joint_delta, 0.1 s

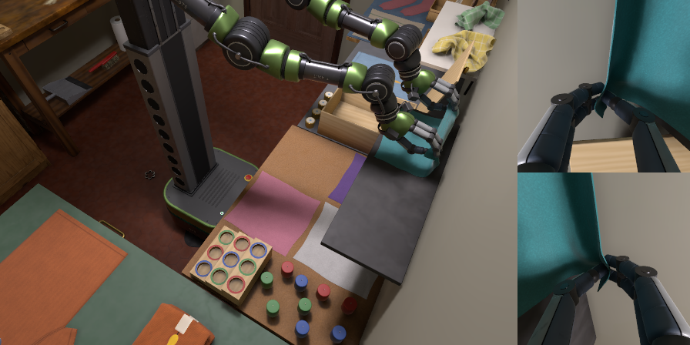R joints -11 49 41 -6 -61 12, 889 -100 1201, 94 0 -34, 34 0 94, 0, tips 0 -2 145, 12 8 147, -12 8 147. L joints -11 50 40 -6 -61 13, 890 94 1201, 94 0 -34, -34 0 -94, 0, tips 0 3 145, 12 -7 147, -12 -7 147. Torso joints 842. Base. Camera 805 -830 1909, -31 50 -81, 86 51 -1

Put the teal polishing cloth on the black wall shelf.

R500495511503486498500t500523485i500478489m500479489 L500492514500490499501t500475484i500522489m500521489 B500500500
